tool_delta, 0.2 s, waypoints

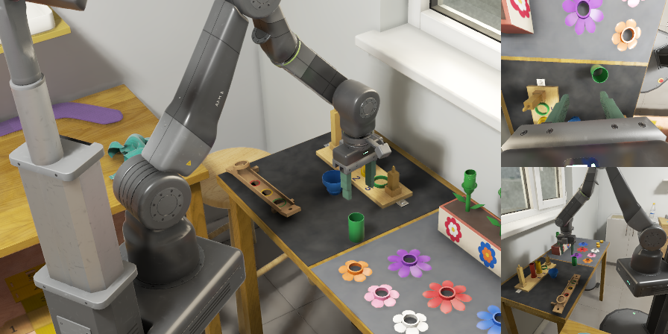R 149 1116 1533, 0 100 0, -80 0 -60, 59. Base. Camera 1966, -5 56 83, 100 9 0

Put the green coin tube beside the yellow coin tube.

R523527512500501500500
